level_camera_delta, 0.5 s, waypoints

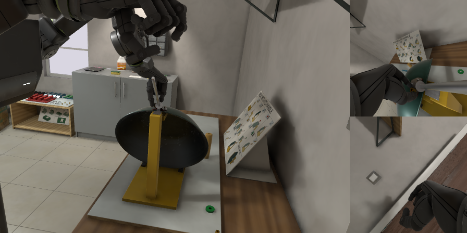R -6 30 354, 63 77 -10, 76 -64 -12, 10, tips 14 23 90, 14 56 92, 5 36 62, -9 34 55, -18 33 50. L -40 221 746, -1 100 0, -71 -1 -71, 5, tips 13 -27 105, 13 -52 106, 5 -36 61, -8 -33 55, -18 -33 48. Base. Camera 538, 3 33 94, 100 -8 0

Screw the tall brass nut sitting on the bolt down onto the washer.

R500500500499500500500t500500500i500500500m500500499r500500500l500500499 L500500499500500500501t500500500i499500500m500500501r500500499l501501502 B500500500
